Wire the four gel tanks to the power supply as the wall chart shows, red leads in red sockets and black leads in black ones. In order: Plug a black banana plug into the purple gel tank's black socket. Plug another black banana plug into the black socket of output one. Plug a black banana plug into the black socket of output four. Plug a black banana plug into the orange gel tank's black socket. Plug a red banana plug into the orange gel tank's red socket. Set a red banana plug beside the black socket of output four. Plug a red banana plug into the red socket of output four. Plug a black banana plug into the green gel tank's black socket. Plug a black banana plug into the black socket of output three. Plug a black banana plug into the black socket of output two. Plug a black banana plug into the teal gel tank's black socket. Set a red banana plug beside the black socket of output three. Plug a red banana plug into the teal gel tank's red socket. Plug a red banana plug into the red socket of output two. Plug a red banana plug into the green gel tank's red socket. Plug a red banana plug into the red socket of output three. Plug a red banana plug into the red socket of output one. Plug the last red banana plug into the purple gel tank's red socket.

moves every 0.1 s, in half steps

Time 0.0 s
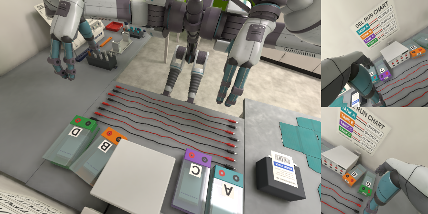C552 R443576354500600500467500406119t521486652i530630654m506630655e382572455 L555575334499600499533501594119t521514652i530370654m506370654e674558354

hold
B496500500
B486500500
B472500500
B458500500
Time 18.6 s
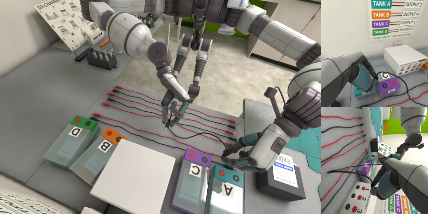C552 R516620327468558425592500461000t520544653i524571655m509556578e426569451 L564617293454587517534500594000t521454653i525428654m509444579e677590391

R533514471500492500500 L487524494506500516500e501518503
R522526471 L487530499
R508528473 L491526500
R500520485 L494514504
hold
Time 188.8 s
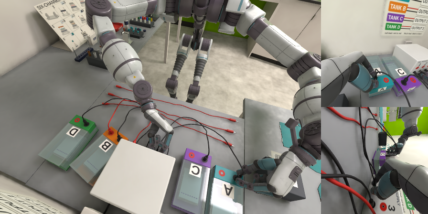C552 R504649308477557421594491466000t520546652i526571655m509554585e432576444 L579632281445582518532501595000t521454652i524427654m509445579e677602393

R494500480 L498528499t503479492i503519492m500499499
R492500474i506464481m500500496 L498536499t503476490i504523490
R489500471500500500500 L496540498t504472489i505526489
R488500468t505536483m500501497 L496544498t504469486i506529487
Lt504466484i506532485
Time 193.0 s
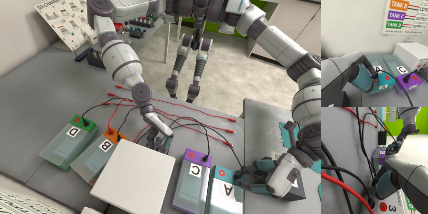C552 R504649304478558421594491467000t531541654i525568653m509556579e434575442 L580635281445581518532501595000t525454652i526425654m509444579e677603393

R501500503t500500499i500501500 L497496501t499499500
R501500503i500501500 L498496499i499501500
R500500509 L496492498t498502501i498497501m500502514
R500500515 L495490497t499496499i499503499m500502512
R501500518 L494494499t499491497i500508497m500501505
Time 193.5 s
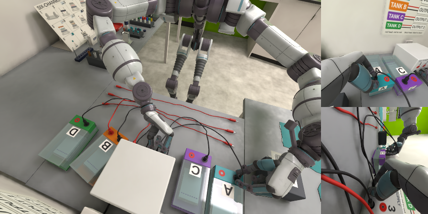C552 R504649306477557421594491466002t531540653i525570654m509556579e433575443 L579634281445582518533500595001t522457653i524424654m509446589e677603393

R500500515t499501500 Lt499504501i499500501m500500503
Rt490501500i498503501m500499514 Lt500506501i499497502m500500503
R499500502t491506498i499498499m500498512 Lt500507501i499497502
Rt494507498i500495498m500500504 Lt500503500i500499500
Rt500503499i500497499m500500496 Lt501500500
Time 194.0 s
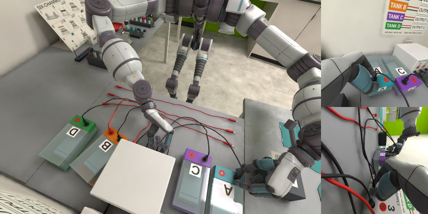C552 R504649308477557421594491466000t523542652i524572654m509554590e432575445 L579634281445582518533501595007t521462653i523423656m509446592e677603393

Rt502505499i501495499
Rt503512497i502488497m500500496 Lt500499500
Rt503521493i503480492 Lt500499500
Rt504523492i504478491m500500496
Rt504525491i505476490m500500497
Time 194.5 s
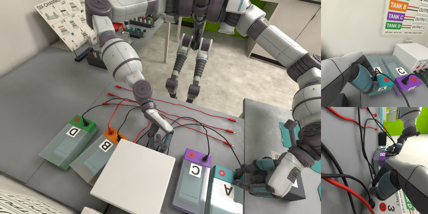C552 R504649308477557421594491466000t524544652i524570654m509554583e432575445 L579634281445582518533500595006t522461653i524423655m509446592e677603393

R500500500m500501497
R499502497t504527489i499472487m500501498
R500500491t502528487m500501498
R500496485t504531485i496478487 L503500499
R495486478t506535482i503471482
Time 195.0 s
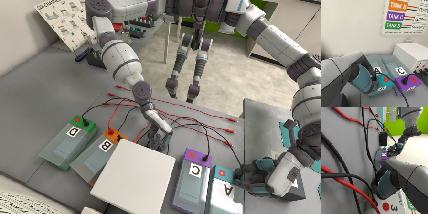C552 R504651309478558422594491466000t519550651i528560651m509556579e432576445 L579634281445582518533500595005t522461653i524423655m509446592e677603393

R491482472t508538480i505469480
R488480468i506469480
R491478472t509539479
Ri506468480
R496476485
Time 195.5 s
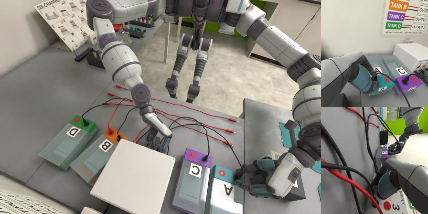C552 R503652306477558422594491466000t519550651i527560651m509556579e433577443 L579634281445582518533500595005t522461653i524423655m509446592e677602393

hold
Rt508540479
R495478487t506531486i504475486
R497484492t502511496i501491496
R499492497t500499500i500500499
R502494501i500501500
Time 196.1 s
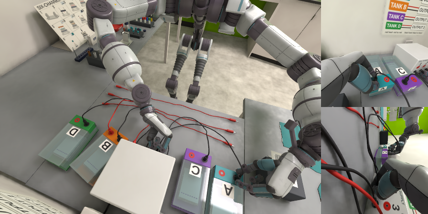C552 R503652306477558422594491466000t519548651i527561651m509556579e433578443 L579634281445582518533500595005t522461653i524423655m509446592e677602393

R503494503
R504494506t500500499
R505494509t500499499i500502499
R506492511t500499499i499503499
R505490513
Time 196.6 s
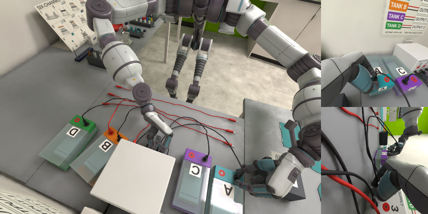C552 R504651307477557421594491466000t519544651i527565652m509556579e432578444 L579634281445582518533500595005t522461653i524423655m509446592e677603393

R504490515
R504490515t503498501i498508502m500499514
R504490515t504507499i500498500m500499512
R505492513t504517495i502486495m500500505
R503498508t501515496i502485495m500500496
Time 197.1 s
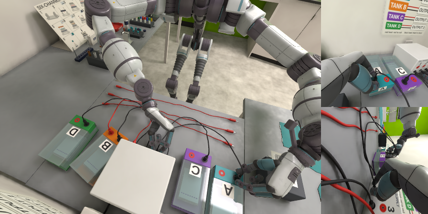C552 R505649311477557421594491466000t522545651i525570653m509555590e430576446 L579634281445582518533500595005t522461653i524423655m509446592e677603393

Rt499506499i500493498
Rt500506499i500496499m500500496
Rm500500496
Rt501508498i501494498m500500496
R499498497t502517494i503485494m500501497
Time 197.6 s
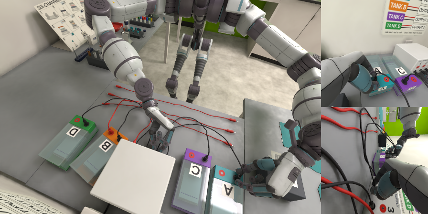C552 R505649311477557421594491466000t522547652i525569653m509555582e430576446 L579634281445582518533500595005t522461653i524423655m509446592e677603393

Rt503528488i505474488
Rt503528488i505474488m500501498
hold
Rt503528488i505474488
R499498497t503529487i505473487m500500499
R498498495
R497498492
R495498491
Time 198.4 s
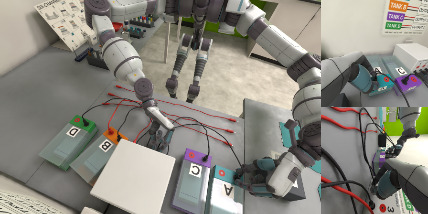C552 R505649311477558422594491466000t523548651i526568653m509556579e430576446 L579633281445582518533501595005t522461653i524423655m509446592e677603393

R494500489
R493500486
R494500484
hold
R494500484
